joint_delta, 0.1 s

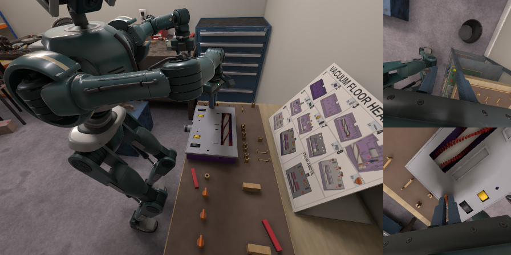R joints 95 -7 -101 76 -82 80 -71, 419 116 73, 0 0 -100, -47 -88 0, 6. L joints 118 95 -100 140 -78 104 -45, 260 346 165, 0 1 -100, 100 0 0, 40. Torso joints 353. Base. Camera 430 -528 507, -13 74 -66, 99 14 -4

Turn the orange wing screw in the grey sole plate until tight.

R497501503500497502430494 B500500500
